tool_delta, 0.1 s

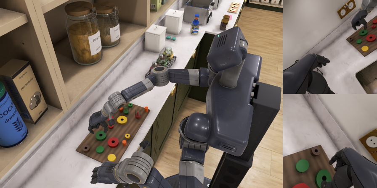R -226 962 742, 1 100 0, -100 1 -7, 32, tips 15 15 125, 15 79 125, 6 44 74, -10 41 67, -21 39 60. L -102 788 386, 0 100 0, 90 0 -44, 96, tips 15 12 123, 21 -106 124, 4 -106 125, -13 -107 122, -28 -104 102. Base. Camera 1047, 0 68 73, 100 0 0

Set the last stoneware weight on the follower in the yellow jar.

R531536505499500495501t500499500i500500500m500500500r500500499l500500500 L500500500500500500500 B500500500
